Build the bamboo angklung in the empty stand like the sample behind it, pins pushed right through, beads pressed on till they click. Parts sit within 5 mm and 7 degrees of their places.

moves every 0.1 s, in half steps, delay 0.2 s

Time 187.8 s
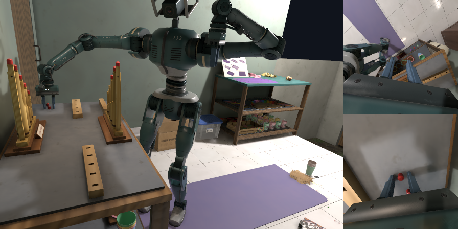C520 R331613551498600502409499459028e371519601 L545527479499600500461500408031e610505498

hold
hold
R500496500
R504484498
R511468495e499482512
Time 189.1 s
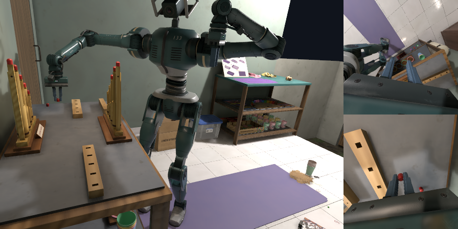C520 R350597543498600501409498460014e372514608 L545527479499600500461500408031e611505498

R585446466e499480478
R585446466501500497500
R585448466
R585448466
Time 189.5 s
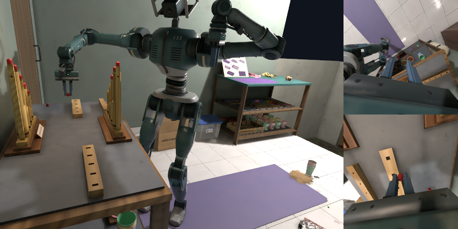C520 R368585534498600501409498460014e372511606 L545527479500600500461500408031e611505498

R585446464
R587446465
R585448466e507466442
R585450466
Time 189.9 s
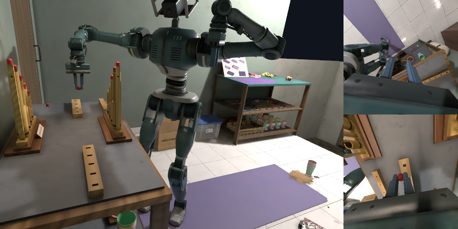C520 R386574527498600501408499460014e372507598 L545527479500600500461500408031e611505498

R587454465
R592458465
R593464462
R591470463e531464424
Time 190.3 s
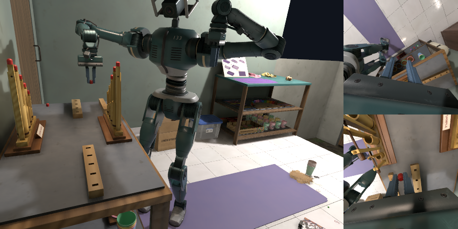C520 R405563519498600501408499460014e373500585 L545527479500600500461500408031e611505498

R577478467
R561486474
R537504485
R516520493
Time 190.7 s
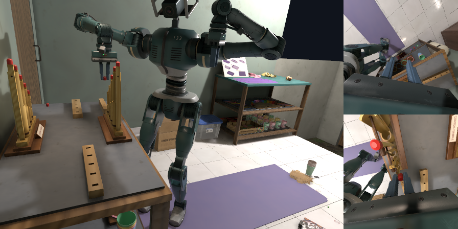C520 R424556511498600501408498460014e380493570 L545527479500600500461500408031e610505498

R505518498
hold
R500500500
hold
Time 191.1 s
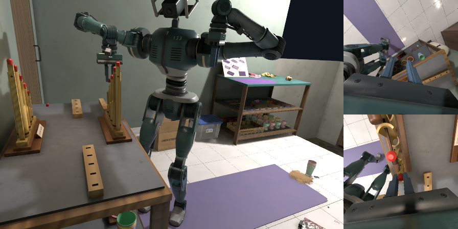C520 R429558509498600501408499460014e382493565 L545527479499600500461500408031e610505498

hold
R500502500
R503502501
R503506501
R500510500
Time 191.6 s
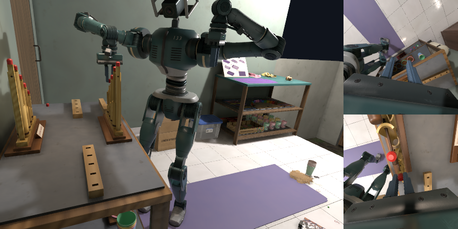C520 R429559509498600500408499460014e382493565 L545527479499600500461500408031e610505498

R500512500
R500510500
R500510500
R500510500502500499500
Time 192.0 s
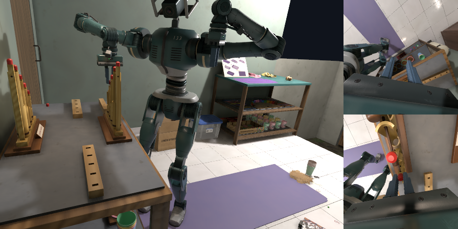C520 R429560509498600500408499460014e381494564 L545527479499600500461500408031e610505498

R500510500
R500510500
R500514500
R501518502
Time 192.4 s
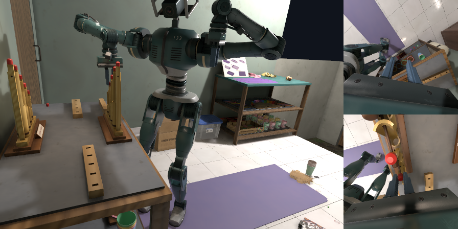C520 R429562509499600501408499460014e381495564 L545527479499600500461500408031e610505498

R499518503503500501500
hold
hold
R499504503
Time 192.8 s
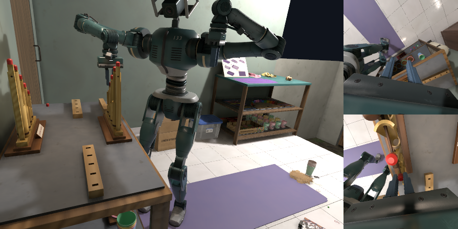C520 R429562508498600501408499460015e382495564 L545527480499600500461500408031e610505498

R499494503
R498492501
hold
hold
hold
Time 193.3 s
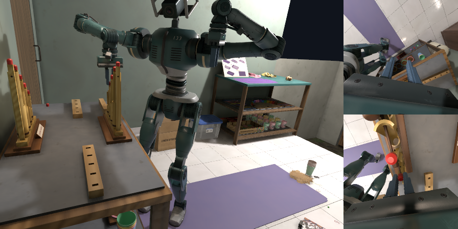C520 R429562509498600501408499460014e382495564 L545527479500600500461500408031e610505498

R500504500
R500508500
R500508500
R500504500500500500516
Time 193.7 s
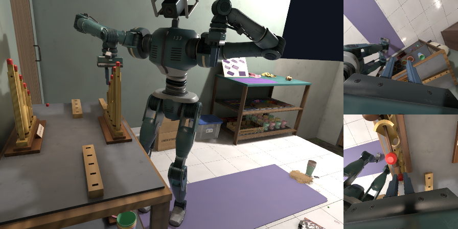C520 R429562509498600501408499460014e382495564 L545527479499600500461500408031e610505498

hold
hold
hold
R500496500
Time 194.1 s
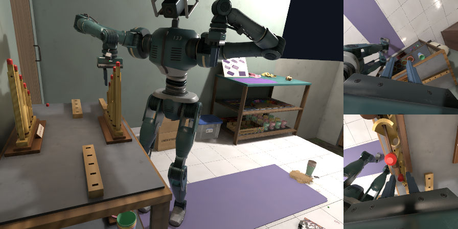C520 R429563509498600501408499460030e382495563 L545527479499600500461500408031e610505498

R500476500
R496456502500500500503
R483454510
R465468520e485490540
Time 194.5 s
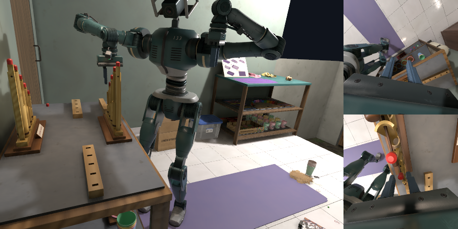C520 R429559509498600502408499460030e382494564 L545527479499600500461500408031e610505498

R442492533e476502559
R425516543e470520573
R414530548e469532582
R411536547e473536585
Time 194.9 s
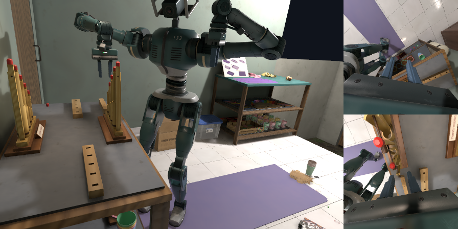C520 R420555514499600502408499460033e379493572 L545527479499600500461500408031e611505498

R411538545e480536582
R410540543
R410542543
R410544543
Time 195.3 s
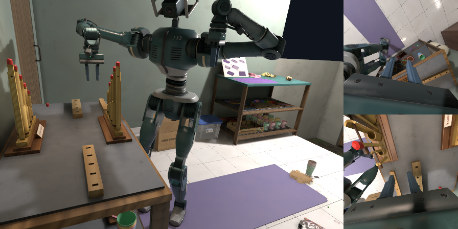C520 R401562524499600502408500460033e373500590 L545527479499600500461500408031e611505498

R411542541498500501500
R411542541
R410542543
R410544543
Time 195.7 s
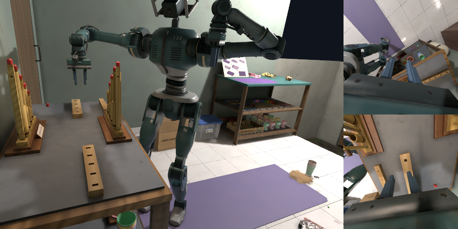C520 R382571534499600501408500460033e372508605 L545527479499600500461500408031e611505498

R411544541
R411544541
R411544541
R411546541
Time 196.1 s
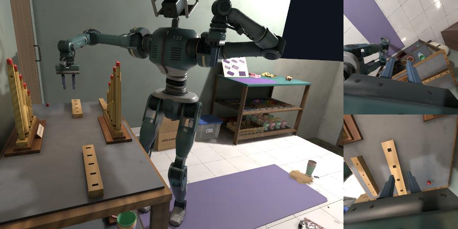C520 R363581543499600502408500460033e373513615 L545527479499600500461500408031e611505498

R411548541
R413548540
R413550540e495500485
R414550539e492500473
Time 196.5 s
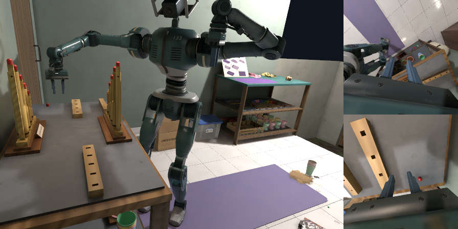C520 R344591553500600502408501460033e374515617 L545527479499600500461500408031e611505498

R421546534
R432542529
R456538520
R478530510
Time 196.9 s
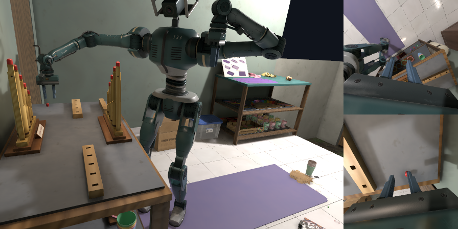C520 R327601561500600502409501459033e373515612 L545527479499600500461500408031e611505498

R493518503
R497506499
hold
hold
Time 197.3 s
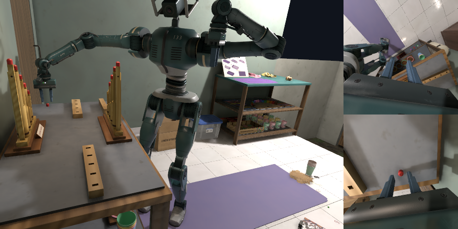C520 R322606563499600502409500459033e372517607 L545527479499600500461500408031e611505498

R500514500
R500526500
R500530500498500501500
R500526500
hold
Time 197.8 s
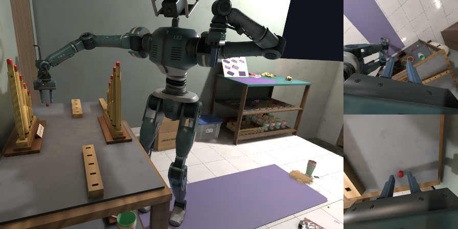C520 R322609563499600502409500459033e372518605 L545527479499600500461500408031e611505498

R500504500
hold
R500500500500502500466
R500500500
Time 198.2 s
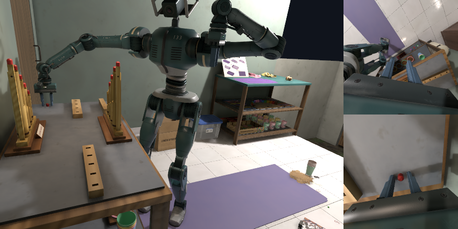C520 R322612563499600501409499459033e372520604 L545527479499600500461500408031e611505498

hold
hold
hold
hold
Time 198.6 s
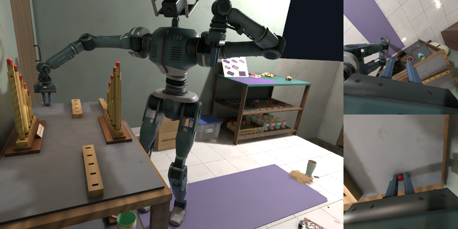C520 R322612563499600501408499460015e372520604 L545527479499600500461500408031e611505498

R502488499
R504464498
R520446491
R547440483
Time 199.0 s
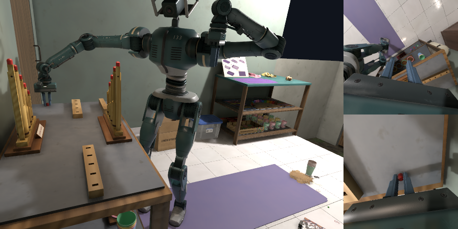C520 R322611563499600502408499460014e372519605 L545527479499600500461500408031e611505498

R571444472500498500500
R585450466
R595454463
R597456462
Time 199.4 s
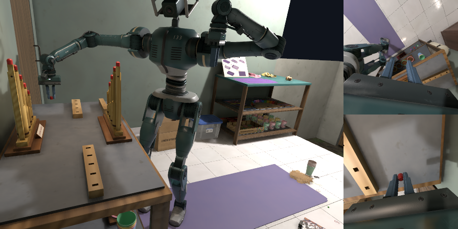C520 R333599558498600501409499459014e373516614 L545527479499600500461500408031e611505498

R598456464501500497500
R598456464
R598456464
R596456465
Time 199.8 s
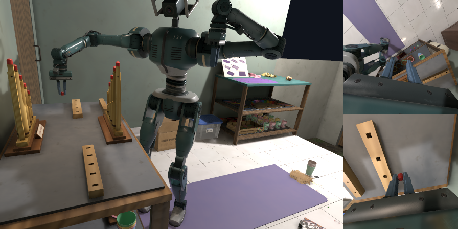C520 R354589550498600501409499460014e374515619 L545527479500600500461500408031e611505498

R596456465
R598456464
R599456466e492480458 Le498500501
R599458466
